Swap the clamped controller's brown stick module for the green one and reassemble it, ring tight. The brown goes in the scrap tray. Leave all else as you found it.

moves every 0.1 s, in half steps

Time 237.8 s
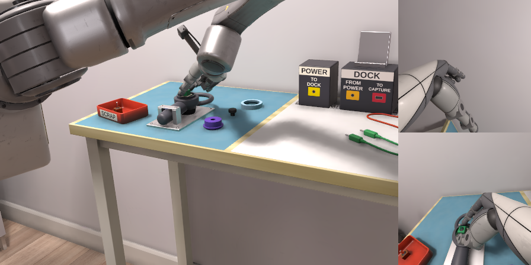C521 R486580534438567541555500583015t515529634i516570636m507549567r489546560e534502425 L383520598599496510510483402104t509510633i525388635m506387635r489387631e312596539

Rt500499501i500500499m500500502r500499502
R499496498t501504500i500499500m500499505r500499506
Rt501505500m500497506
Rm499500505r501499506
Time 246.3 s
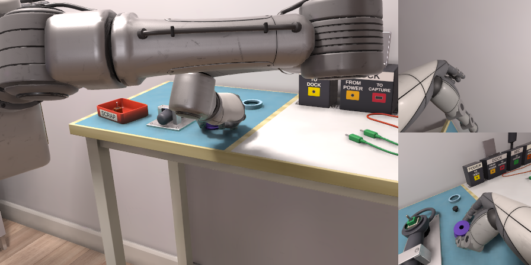C521 R501592508472564571593500536022t514523634i516576635m507547579r489544571e541529400 L383520598599496510510483402104t509510633i525388635m506387635r489387631e312596538

Rt501513497m500500497r500500497
Rt500510498i500491498m500500497r500500497
R499498498t500507499i500493499m500500497r500500497
R499488498t500507499m500500497r500500497
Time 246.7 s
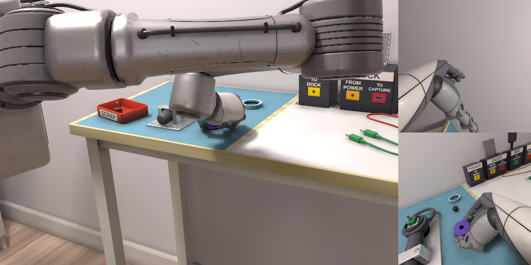C521 R501592508472564571593500536021t514524634i516575635m507547574r489544566e541529400 L383520598599496510510483402104t509510633i525388635m506387635r489387631e312596538

R499472498t500507499m500500497r500501497e501474502 Le501502502
R499444496t500507499m500500497r500501497e498452499
R498420499t500508499m500501497e495434497
R493412506t500509499i501492498r500501498e493428504
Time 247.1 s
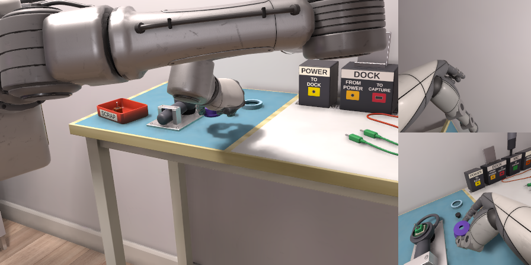C521 R501582508472564571593500536021t514524634i516575635m507548570r489545562e540521399 L383520598599496510510483402104t509510633i525388635m506387635r489387631e312597539

R486420518t500511498i501490498
R473444543t500512497i502488497m500500499r500501499
R460470563t500514497i502487497
R452492580t500516496i502485496r500501499
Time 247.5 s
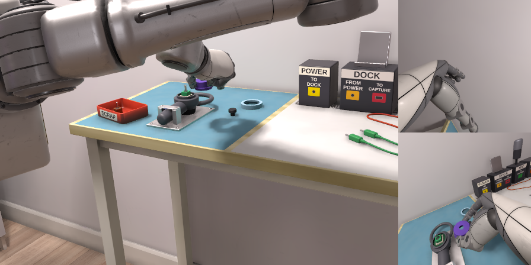C521 R495570516472564571593500536021t514524634i516575635m507548568r489546561e539513409 L383520598599496511510483402104t509510633i525388635m506387635r489387631e312596539

R448502583t500514497i502487497e487516616
R456504566t500508499i501492499m500501499e485512594
R470500542t499510498i501490498e488508560
R486498518t500508499i501492498e494506529
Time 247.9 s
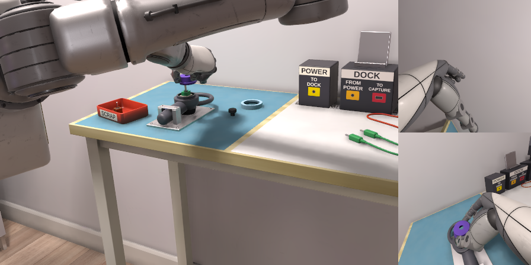C521 R487571530472565571593500536022t514524634i516575636m507549567r489547560e536515428 L383520599599496510510483402104t509510633i525388635m506387635r489387631e312596539

R497498503t500508499i501493498m500500501
Rt500508499r500500501
Rt500508499m500499501
R498500499t500508499
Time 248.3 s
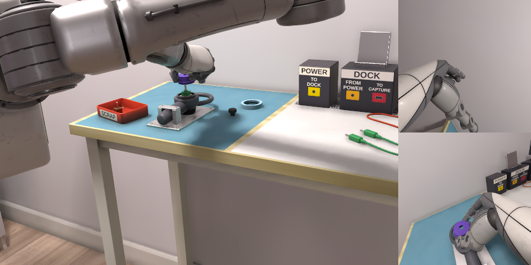C521 R486571531472564571593500536022t514524634i517575635m507549568r489547561e536515430 L383520598599496510510483402104t509510633i525388635m506387635r489387631e312596538

R498504501498500499500t500508499
R498510501495500497500t500508498
R497516505491500496500t500508498
R498522507486500496500t500508499
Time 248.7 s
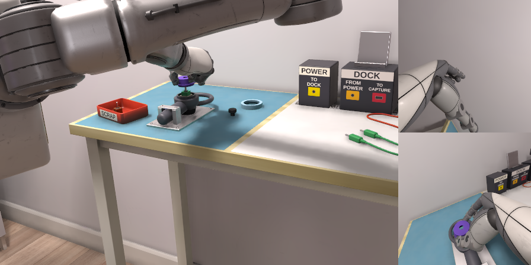C521 R486573532473566570593500536022t514524634i517575635m507548568r489547561e535515432 L383520598599496510510483402104t509510633i525388635m506387635r489387631e312596538

R496524507486500496500t500508499
R495520505488500495500t500508499
R498514501t500508499
R499510498t500508499
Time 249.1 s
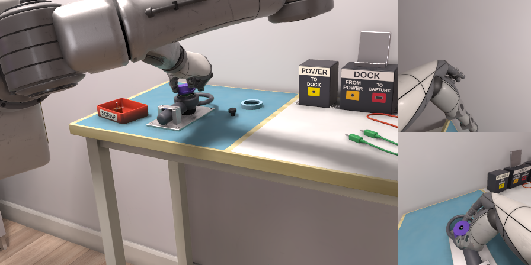C521 R485578533475574563593500536022t514524634i517575635m507548568r489547561e534515437 L383520599599496510510483402104t509510633i525388635m506387635r489387631e312596538

R500506500t500508498
R499502502t500508498
R498502501505500503500t500508498
R499502496512500505500t500508499
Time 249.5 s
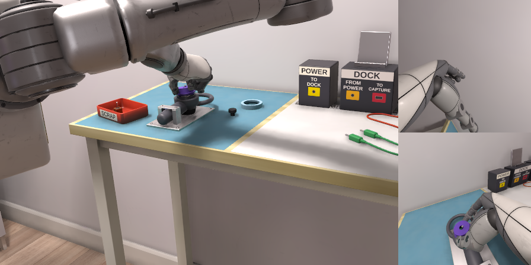C521 R485579534475573563593500536022t514524634i517575635m507548568r489547561e534517437 L383520598599496510510483402104t509510633i525388635m506387635r489387631e312596538

R502504493516500506500t500509499i501492499
R502506493516500506500t500508499i501493499
R500506494511500503500t500508499
R499504496507500502500t499508498
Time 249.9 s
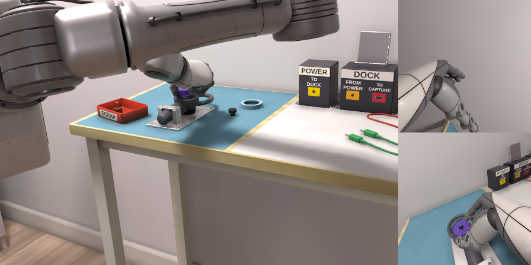C521 R485580533472565571593500537022t514524634i517575635m507548568r489547561e536523433 L383520598599496510510483402104t509510633i525388635m506387635r489387631e312596538

R499504496t499508498
Rt499508498i500492498
Rt500510498i501489497
Rt499511498i501488497
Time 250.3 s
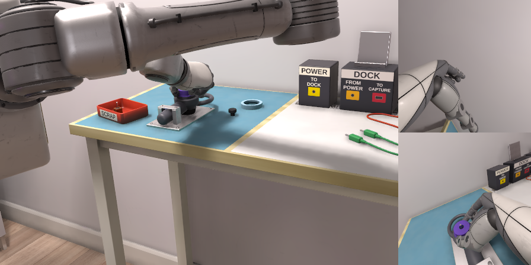C521 R485580533472564572593500537021t514524634i516575635m507548568r489547561e536524433 L383520598599496510510483402104t509510633i525388635m506387635r489387631e312596538

R499498498t500513498i502486497r500500499
Rt500513498
Rt500513497m500501499
Rt500513497
Rt500511498i501489498
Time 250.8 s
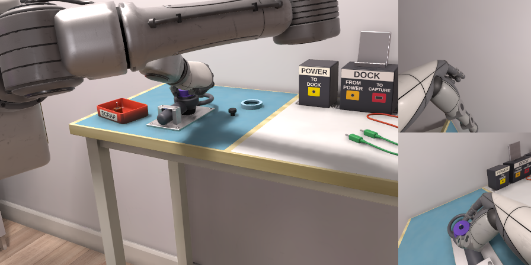C521 R485580533472564571593500537021t514525634i517575635m507549568r489547560e536523433 L383520598599496510510483402104t509510633i525388635m506387635r489387631e312596538

R499500498t500505499i501495499m500499500
Rt500499500i500500499m500499501
R501502498i500501500
Rt500499500
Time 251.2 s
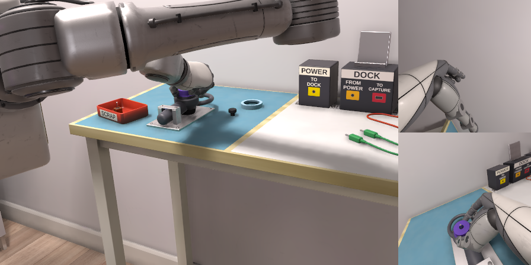C521 R485580533472564571593500537023t514523634i517577635m507548568r489547560e536524433 L383520598599496510510483402104t509510633i525388635m506387635r489387631e312596538

Rt500499500
Rt499497500i500502500
R501492496t499493500i500507500m500500502r500499502
R502480491t498489500i500511500m500499506r500498506
R506466492492498494500t498488500i500511500m500498508r500497507
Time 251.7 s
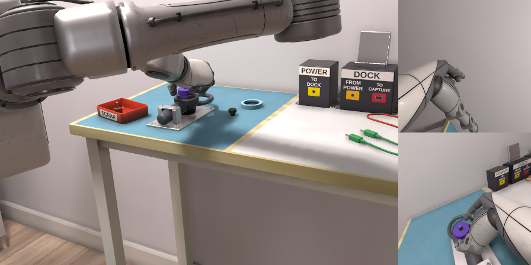C521 R486578532472565571593500537036t513514634i517586635m507547573r489545564e536522432 L383520598599496510510483402104t509510633i525388635m506387635r489387631e312596538

R511456495480492487500t499490500i500510500m500499507r500498507
R520454505463484479500t499493500i500509500m500500505r500499505
R532458512450480470500
R549468520448478469500m500501502r500500502
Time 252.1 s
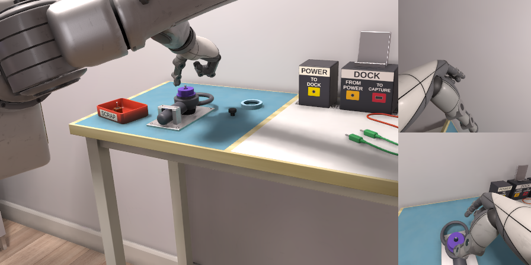C521 R490572533477583551589497545049t511506634i517596636m507547579r489543570e533504434 L383520598599496510510483402104t509510633i525388635m506387635r489387631e312596538

R565480525448478471500
R580490527451480472500m500500501
R585496528453480472500
R584510526459476474500
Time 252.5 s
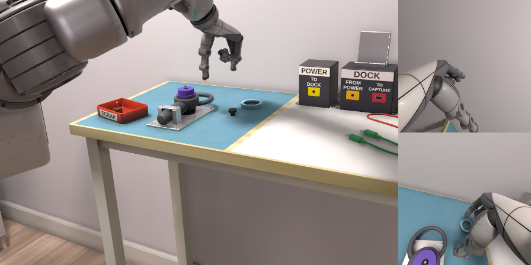C521 R506570538491598516581498559050t511505634i517596635m507547580r489543571e527493440 L383520598599496510510483402104t509510633i525388635m506387635r489387631e312596538

R580524525469468479500
R572546519482460486500
R564562515494456493500
R550560509501460498500
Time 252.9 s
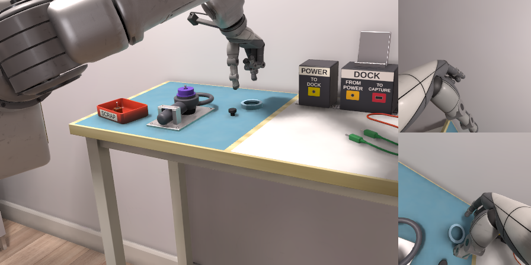C521 R522578542499600499562501578050t511505634i517596635m507547580r489543571e528501442 L383520598599496510510483402104t509510633i525388635m506387635r489387631e312596538

R534542503504472499500
R515522500504484499500
R504508499
hold
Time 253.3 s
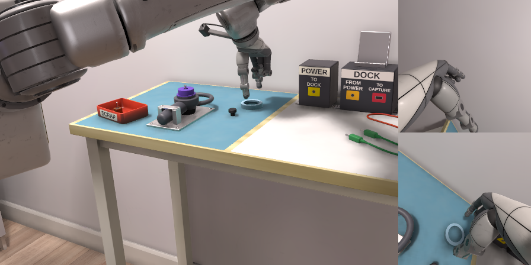C521 R527584543500600500551500586050t511505634i517596635m507547580r489543571e531507440 L383520598599496510510483402104t509510633i525388635m506387635r489387631e312596538

hold
R499506496t500501500i499499500
R499514496t501504500i500496500
R497524497t501505500i500495500
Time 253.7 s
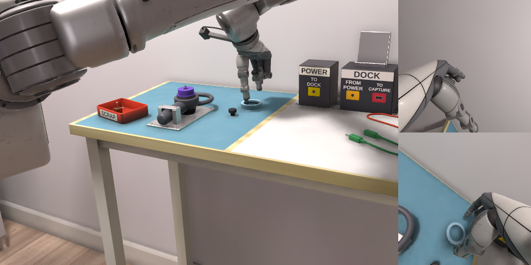C521 R527587543500600500551500586047t512508634i516594635m507547580r489543571e531508440 L383520598599496510510483402104t509510633i525388635m506387635r489387631e312596538

R498528499t501505500i500495500
R498526499t501504500i500495500
R499522496t501504500i500495500
R499516496t501504500i500495500
